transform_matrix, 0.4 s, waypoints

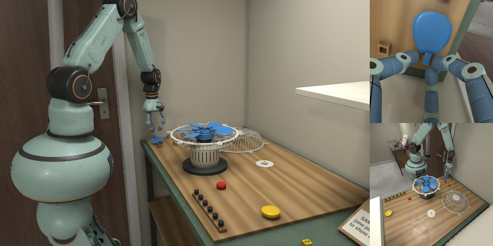R 328 282 79, -1 -1 -100, -97 26 1, 15, tips 0 -27 146, 8 5 146, -8 5 146. Base. Camera 18 -1115 494, 31 91 -27, 94 -33 -3
matrix: -0.258 -0.966 -0.009 0.328 -0.966 0.259 -0.011 0.282 0.013 0.006 -1.000 0.079; gripper: 0.015; thumb: 0.000 -0.027 0.146; index: 0.008 0.005 0.146; middle: -0.008 0.005 0.146
base: 0.000 0.000 0.000

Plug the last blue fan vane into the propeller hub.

matrix: -0.004 -1.000 -0.001 0.323 -1.000 0.004 -0.001 0.301 0.001 0.001 -1.000 0.042; thumb: 0.000 -0.027 0.147; index: 0.009 0.005 0.146
